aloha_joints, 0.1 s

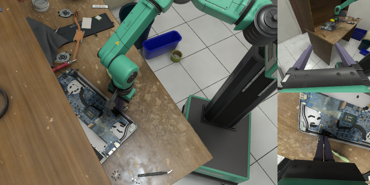R joints 68 110 -101 85 -78 57 -12, 249 -541 36, 3 -2 -100, -31 -95 1, 3. L joints 29 39 -9 105 112 -88 131, 457 85 254, -4 -94 -34, -100 3 6, 80. Torso joints 717. Camera 645 -463 878, -49 -3 -87, -24 97 10
[0.512, 0.676, -0.157, 1.837, 1.956, -1.532, 2.294, 1.00, 1.184, 1.926, -1.768, 1.486, -1.364, 0.996, -0.201, 0.03, 0.717]

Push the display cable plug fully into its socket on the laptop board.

[0.513, 0.676, -0.157, 1.836, 1.956, -1.532, 2.294, 1.00, 1.180, 1.909, -1.757, 1.471, -1.364, 1.005, -0.153, 0.22, 0.717]
